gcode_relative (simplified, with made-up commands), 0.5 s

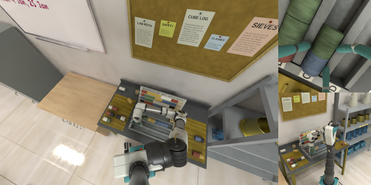R 347 -52 39, 4 0 -100, -86 50 -3, 53, tips 0 -37 199, 24 18 197, -26 18 198. Base. Head -10 59. Camera 42 -18 1191, 50 -8 -86, -17 -99 0

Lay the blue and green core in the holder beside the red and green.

G91 G1 X0.0 Y0.2 Z31.2 A0.0 B0.0 C0.0 S79.8
M100 (thumb) 0.0 -1.9 0.9
M100 (index) 6.3 2.1 1.4
M100 (middle) -1.6 -1.2 0.7
